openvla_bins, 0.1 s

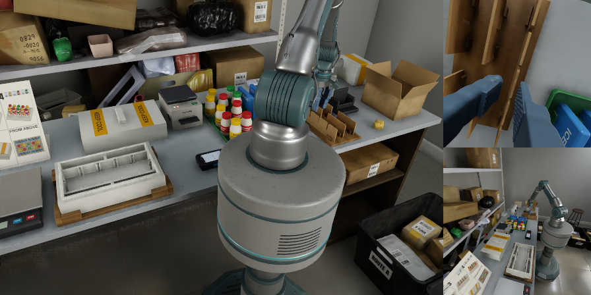R 400 -170 1428, -1 81 58, -91 23 -34, 22. Base. Camera 790, 1 -81 -58

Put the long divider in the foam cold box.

127 134 132 128 128 128 63 128 128 128
